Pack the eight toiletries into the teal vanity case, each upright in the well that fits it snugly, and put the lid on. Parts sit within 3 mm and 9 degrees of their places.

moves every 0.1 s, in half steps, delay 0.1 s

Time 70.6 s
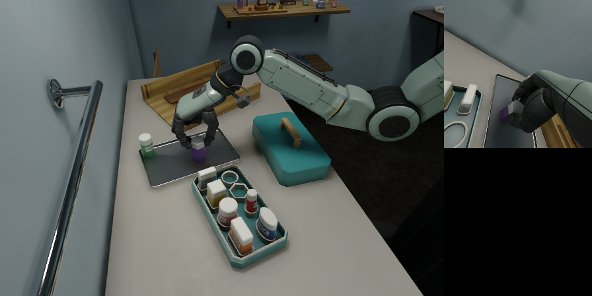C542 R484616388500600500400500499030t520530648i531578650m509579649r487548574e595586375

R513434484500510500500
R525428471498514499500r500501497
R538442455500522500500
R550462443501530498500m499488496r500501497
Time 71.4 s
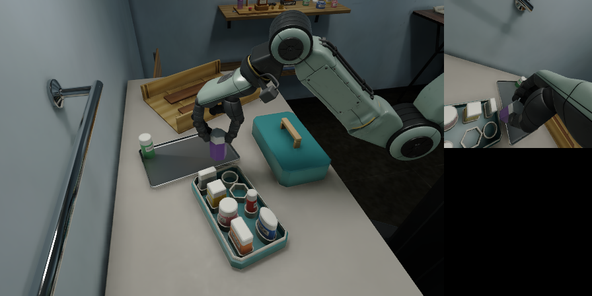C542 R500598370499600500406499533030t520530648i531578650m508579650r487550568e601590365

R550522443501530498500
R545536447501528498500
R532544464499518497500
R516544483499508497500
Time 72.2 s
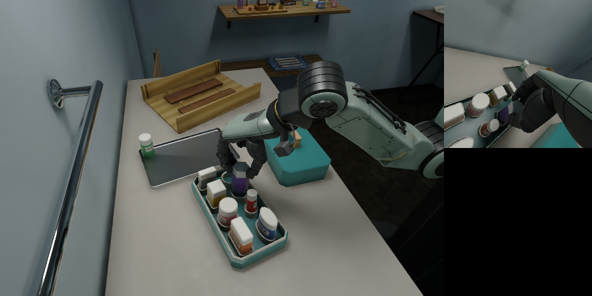C542 R512611357500600500416500555030t520530648i531578650m508579650r487551567e614596357

hold
R501506498504504502500
R501512498506506502500
R502516496
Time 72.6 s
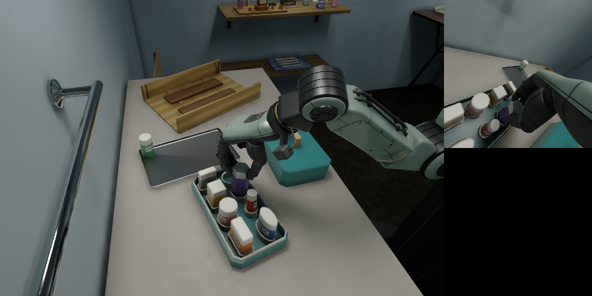C542 R512612357499600502417499556030t520530648i531578650m508579650r487551567e614596357

R501518498
R500522500
R499524502
R500524500t504526493
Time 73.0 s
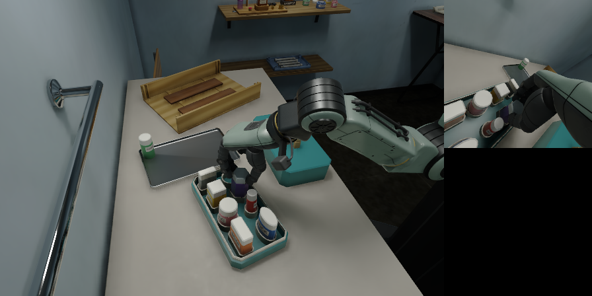C542 R512616357499600502418498557030t519530648i531578650m508579650r487551567e616596356

R500526500
R500524500
R500520500
hold
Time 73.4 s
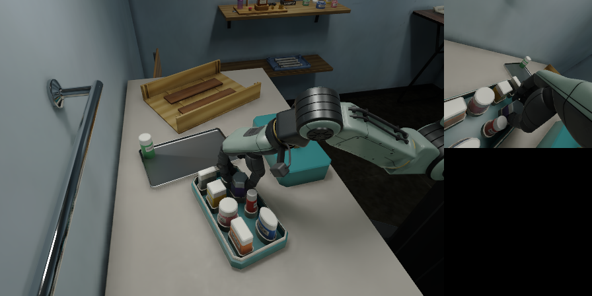C542 R512619357499600502418497557029t520530648i531578650m508579649r487551567e617597357

R501516498
R501514498
R501510498
hold
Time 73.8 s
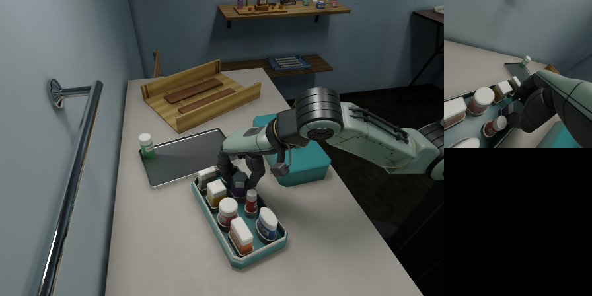C542 R512619357499600502418498557029t520530648i531578650m508579650r487551567e618597357

R501510498
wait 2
R501508498t502513497i499493498m500494498
R501504498t500501500i500499500m500499500
Rt500499500i500501500m500501500
hold
Rt500499500i500501500m500501500
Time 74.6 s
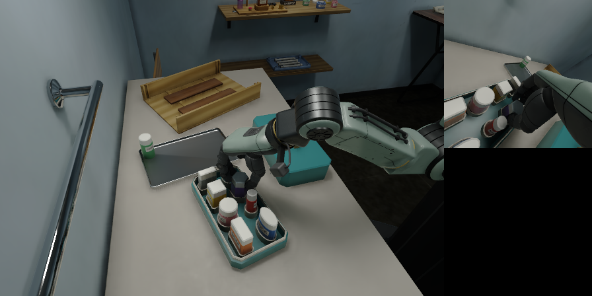C542 R512619357499600502418498557033t520528649i531580650m508581650r487551567e617597357

hold
R500494500t500495500i500505500m500505500r500500501
R500482500t500492500i499511500m500510500r500498506
R497466501t500492500i499511499m500511499
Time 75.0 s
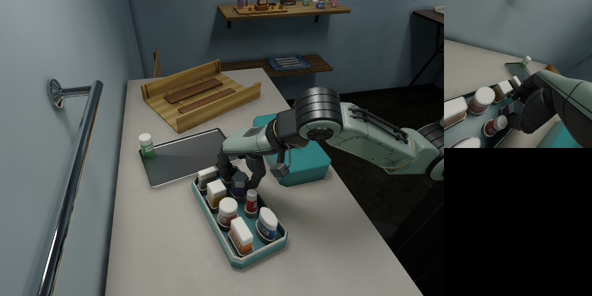C542 R512619357499600502418498557040t519526649i531584650m508585650r487551568e617597357

R491454507t500496500i499506500m500506500r500499506
R465460522497498501500t500499500m500501500r500499507
R439474538495498502500
R423486546495498502500
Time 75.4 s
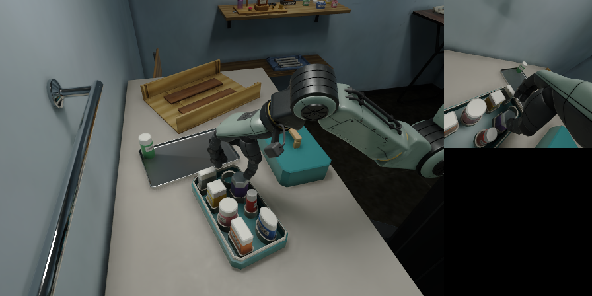C542 R507610360498600501417498556053t519520649i530592650m508592650r487549577e612595357

R414492551494496504500
R413496553493496506500r500500501
R413496553493498506500
R414494551493498506500
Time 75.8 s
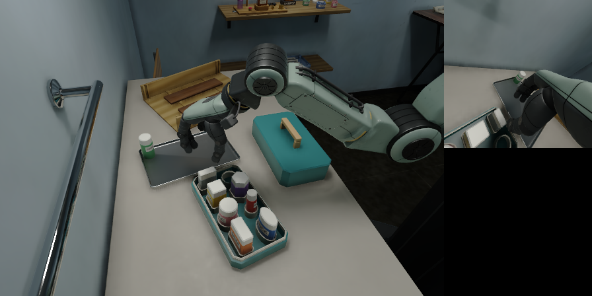C542 R488609371496600496416499554053t519520649i530592650m508592650r487548579e598588361

R411494552493496506500
R411496552493496506500
R414496551493498506500
R419496549495498507500
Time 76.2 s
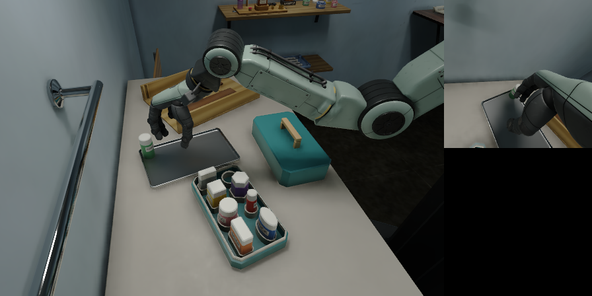C542 R468608382494599490415500552053t519520649i530592650m508592650r487548580e583578368

R423498546496498505500
R432504539496498505500
R442512535496498505500
R463520522
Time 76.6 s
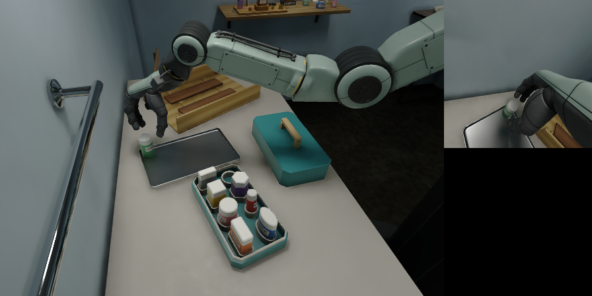C542 R452608392493599486414501550053t519520649i530592650m508592650r487548580e570563375

R483520510498500504500
R496514500
R501506498
R501502498
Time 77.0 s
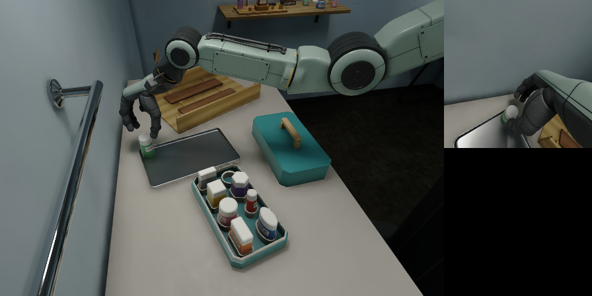C542 R448611394492598485413500550053t519520649i530592650m508592650r487548580e566557377

hold
hold
R500512500t500501500i500499500
R498524499t500504500i500495500m500496500
R498530499t500505500i500494500m500495500
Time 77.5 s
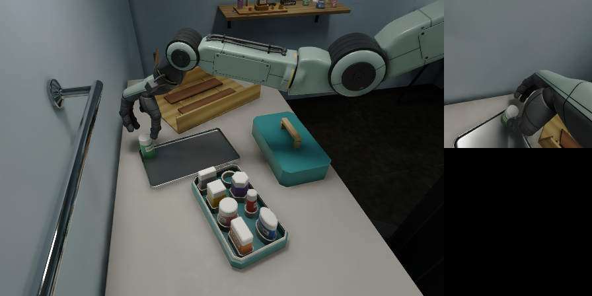C542 R448613394491598485413500550053t519520649i530592650m508592650r487548580e566558377

R500530500i500494500m500495500
R502522501t500504500i500494500m500495500
R500512500t500504500i500494500m500495500
R500506500t500504500i500494500m500495500
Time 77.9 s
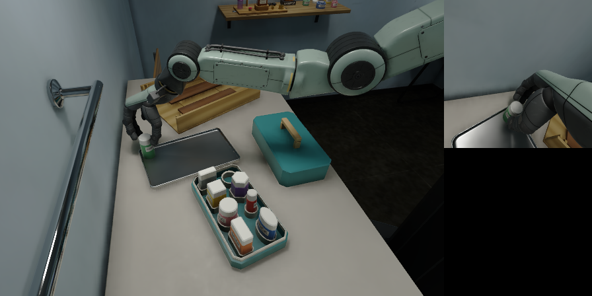C542 R448619394491598485413500550041t520525649i530584650m508586650r487548580e566557377

Rt500504500i500494500m500495500
Rt500504500i500494500m500495500
Rt500504500i500494500m500495500
Rt500499500i500499499m500495500
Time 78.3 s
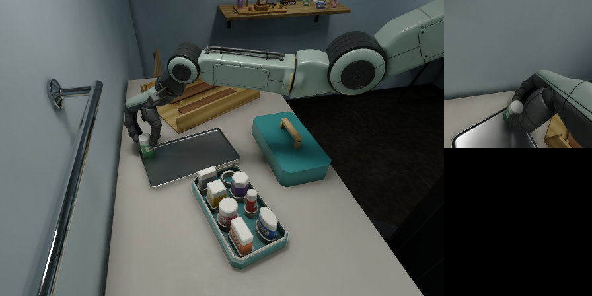C542 R448620394491598485413500550030t520529649i530577651m508579650r487548580e566557377

Rt500505499i500496499m500498499
Rt501516496i499492497m500495497r500500497
Rt502526493i498487496m499492496r500500496
R500490500t502520495i498490497m499493497
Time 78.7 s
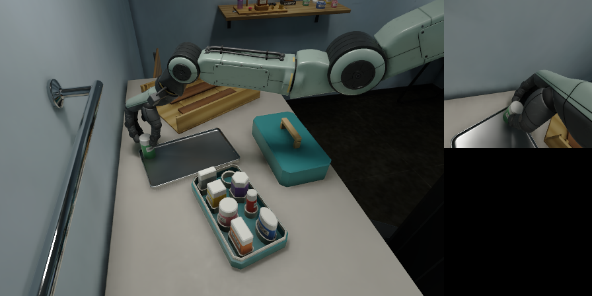C542 R448620394491598485413500550027t519530649i531575650m508577649r487548579e566557377

R503480499r500500497
R516468493500498500500r500500497
R529462486i499489497r500500497
R545468480500498500500t503521494i499488496m500492497r500501497
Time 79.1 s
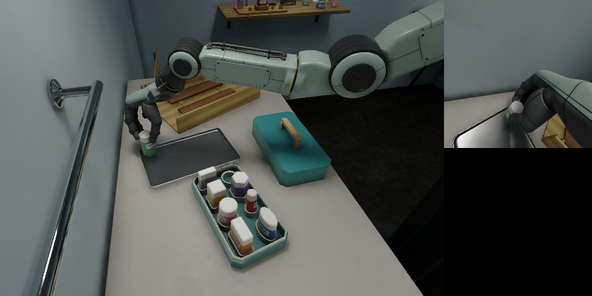C542 R449616393491598485413500550026t519531648i530575650m507577649r487549574e568560377

R558480474500496500500t503524493i498487496m500490496r500501497
R566488471500494500500t503526492i498486495m500489496r500501497
R572488467501494498500r500501497
R579490465499494497500
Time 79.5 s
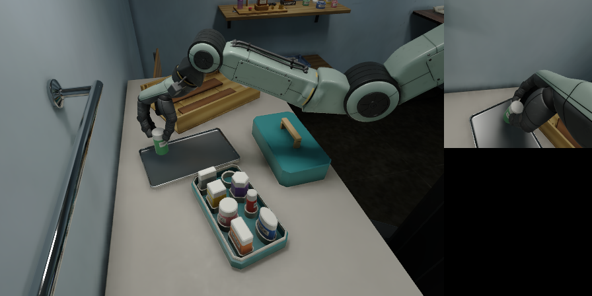C542 R461610388491598485412499547025t519532648i531575650m508577649r487550570e579573374

R585490461499494497500r500501498
R590490459499494497500
R593488458499494497500
R593488458499492497500
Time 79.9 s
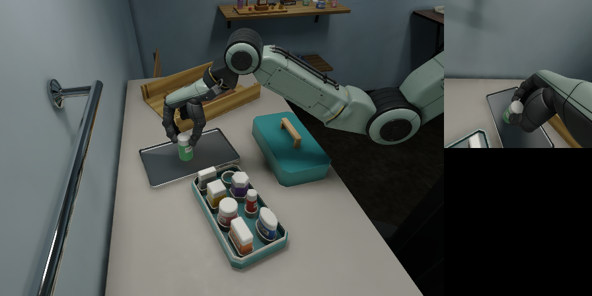C542 R480608380491598485410499544025t519532648i531575650m508577649r487551568e593585370

R590492459499492497500
R584498463499494497500
R568510472499494497500
R548522479
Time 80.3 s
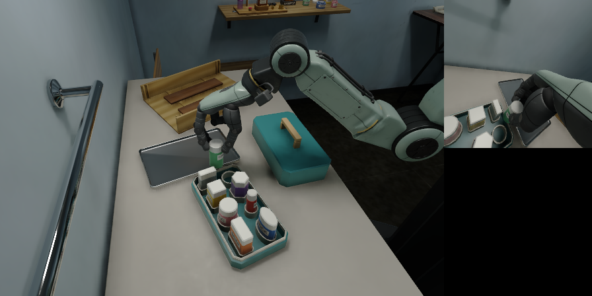C542 R500606371492598484408499539025t519532648i531575650m508577649r487551567e608594366

R525524486
R508522497
R500512500
R500504500
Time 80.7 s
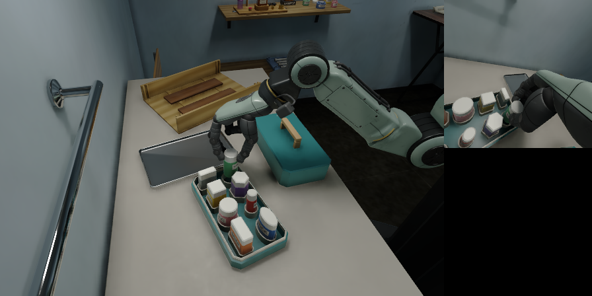C542 R507610368493598484407500538025t519532648i531575650m508577649r487551567e615597365

hold
hold
R500506500502500501500
R500512500
R500516500501500503500
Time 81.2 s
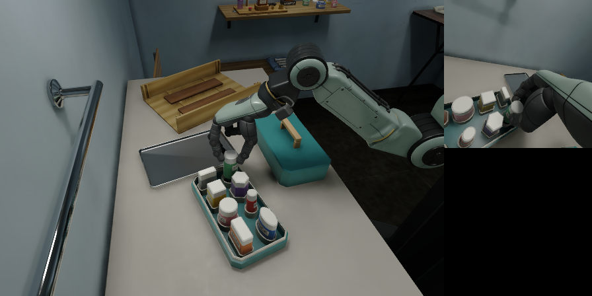C542 R507612368493599484407500538025t519532648i531575650m508577649r487551567e616597365

R500518500
R500522500
R500524500
R502524501
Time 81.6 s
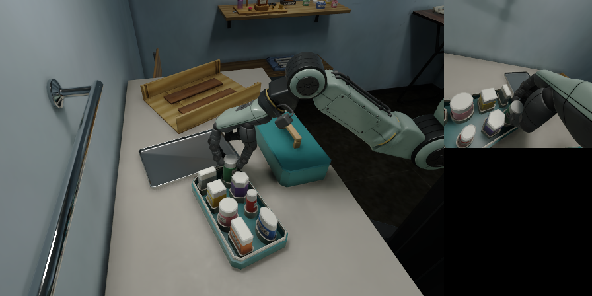C542 R506616368492599485407498538025t519532648i531575650m508577649r487551567e618597365

R500526500
R500524500t504526492i497485495r500501500
R500520500
hold
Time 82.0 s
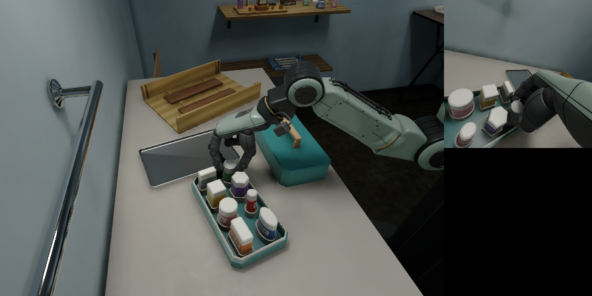C542 R506620368492598485407498538025t519532648i531575650m508577649r487551567e620598365

hold
R500514500
R500510500501500498500
hold
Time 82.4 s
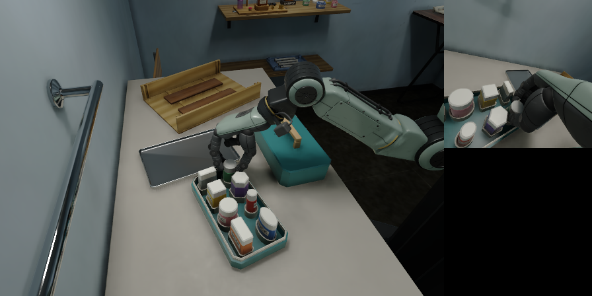C542 R506620368492598485407498537025t520532648i531575650m508576649r487552567e620598365

hold
R502508501t502513497i499493498m500494498
R502506501t501500500i500499500m500499500
R500506500t500499500i500501500m500501500
hold
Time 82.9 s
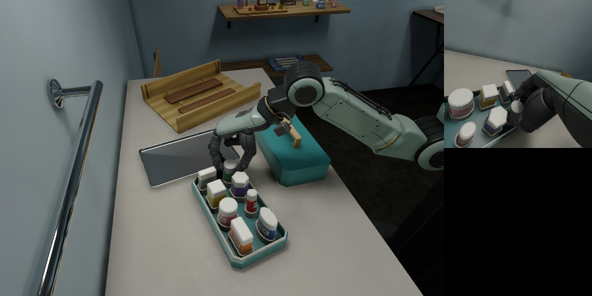C542 R506620368492599485407498537028t520530648i531576650m508577649r487552567e620598365

Rt500500499i500501500m500501500
R501500498m500501500
R500492500t500496500i500504500m500504500
R500482500i499504499m500505499
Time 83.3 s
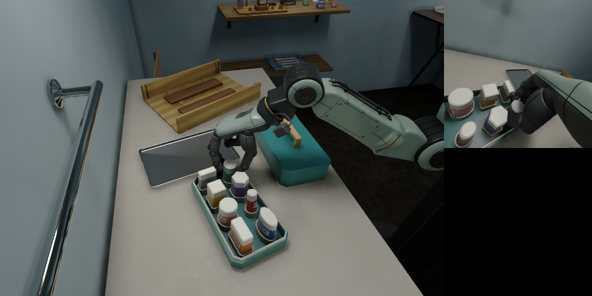C542 R507620368492599485407498537031t520529648i531578650m508579649r487552567e620598365

R501464498t500498501m500504500r500500501
R505450493500496500500t500501500i500504500r500498505
R517452470501486503500r500497508
R529462445501476507500t500502500r500497508
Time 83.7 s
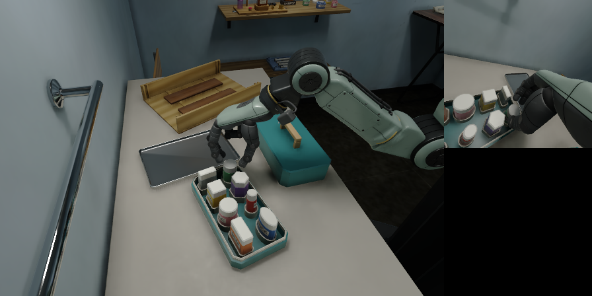C542 R507611367492599485406498535038t520527648i530583650m508584649r487550571e618597365

R538476429503470510500r500499506
R541488426503468510500r500500504
R536502433501472509500
R528510447500476506500
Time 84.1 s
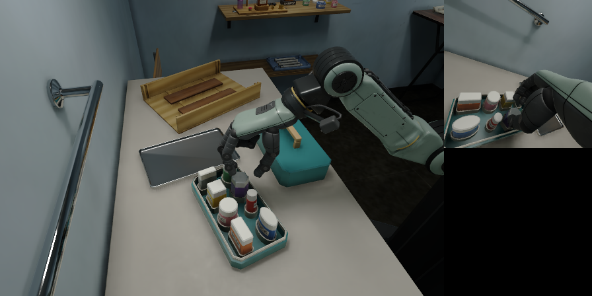C542 R516607351488598485401490513037t520528648i531584650m508584649r487549579e625599363

R517516470498486504500r500500501
R506520490
R502516496498498499500
hold
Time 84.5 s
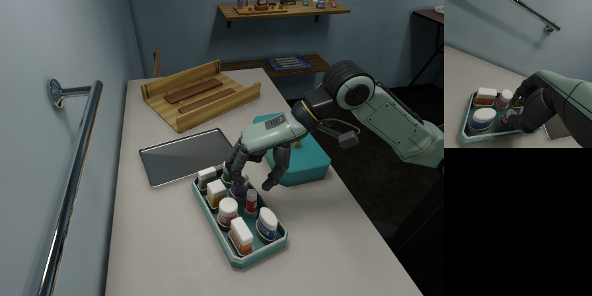C542 R519610345487598484401488505037t520528648i531584650m508584649r487549580e631601362

hold
hold
R500514500
R500528500
R500534500
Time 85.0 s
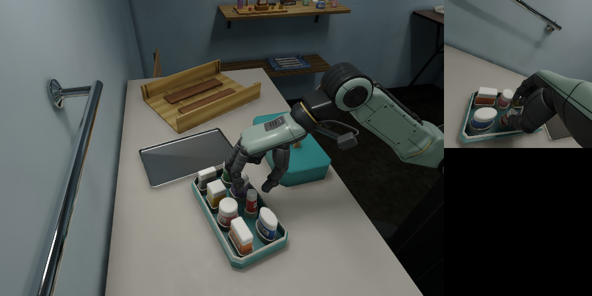C542 R519612345487598483401488504037t520528648i531584650m508584649r487549580e632601362

R500530500
R500520500
R500512500
hold
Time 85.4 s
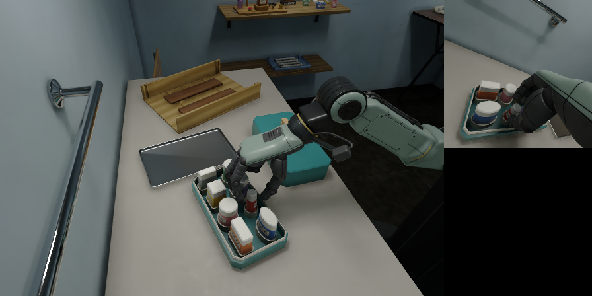C542 R519618345487598483401488504037t520528648i531584650m508584649r487549580e635601362

hold
hold
R502502501t500502500i500497500m500497500
Rt500504500i500495500m500496500
Ri500495500m500496500
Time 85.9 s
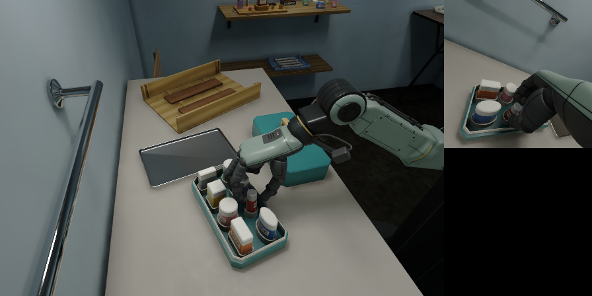C542 R519619345487598483401488504036t520529648i531584650m508583649r487549580e635601362

Rt500503500i500495500m500496500
Rt500503500i500495500m500496500
Rt499503500i500495500m500496500
Rt499503500i500495500m500496500
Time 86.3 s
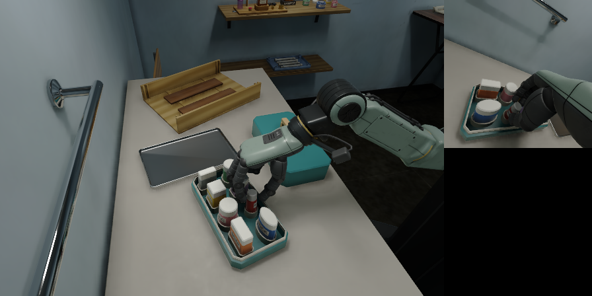C542 R519619345487598483401488504025t520533648i531577650m508578649r487549580e635601362

Rt500504500i500495500m500496500
Ri500495500m500496500
Rt500501500i500499500m500496500
Rt500499500m500495500
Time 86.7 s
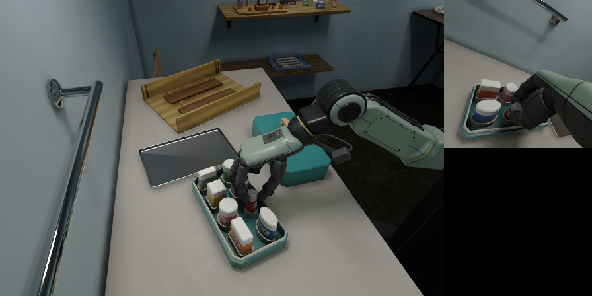C542 R519619345487598483401488504017t519536649i531572650m508573650r487549580e635601362

Rt501508498i499495498m500498499r500500499
R501502498t502522493i498488496m499493496r500500497
R502502494t503528490i498486495m499490494r500500496
R500500494t503526491
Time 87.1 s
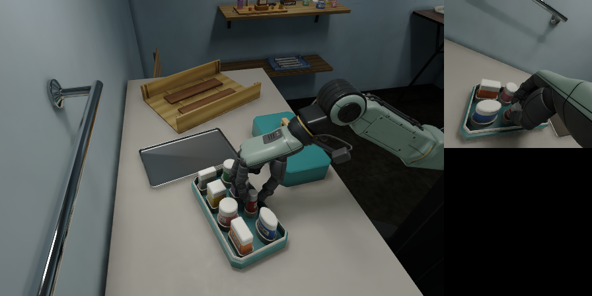C542 R519619345487598483401488504014t519537648i531570650m508571649r487549578e635601362

R500500496t503526491i497487495r500500497
R501502498i497487495m500489495r500500497
R501506498r500500497
R501512498t504528490i497485495r500501497
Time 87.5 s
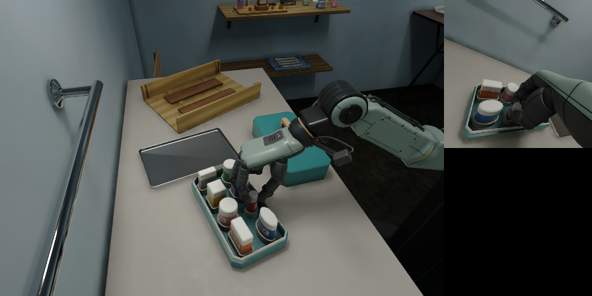C542 R519619344487598483401488504013t519539648i531569650m508571649r487549574e635601362

R501518498t505531488i496484494m499486494r500501497
Rt505534486i496482493m499484493r500501497
Rr500501497
R500514500i496481492
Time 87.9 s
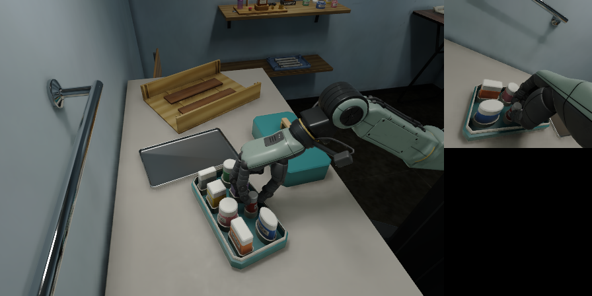C542 R519620344486598483401487504012t519539648i531570650m508571649r487550570e636601362

R500510500m498484492r500501498
hold
hold
R500508500t503518495i498490497m500492497
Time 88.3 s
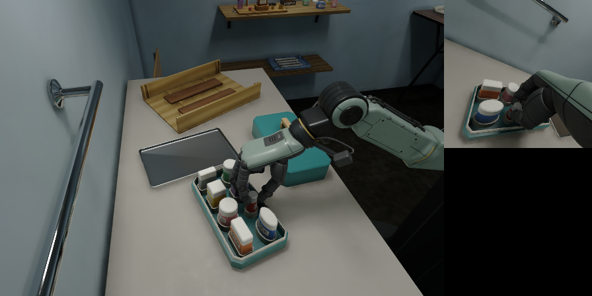C542 R519619344487598483401487504012t518540648i531570650m507571649r487551567e636601362

R500504500t501500500i501500500m501500500r500500501
Rt500499500m501501500
Ri500501500m501501500
Rt500500499m500501500
Rt500499500i499501500m500501500
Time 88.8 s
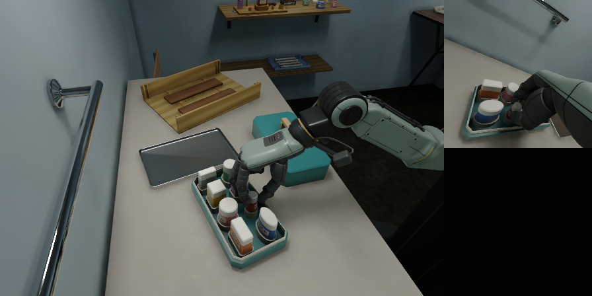C542 R519620344487598483401488504016t519537648i532571650m508572649r487551568e636601362

R500498500t500496500i499504499m500504500
R500490500t500496500m500505500
R500478500t500498500m500503500
R500468500t501501500i500503500r500498504
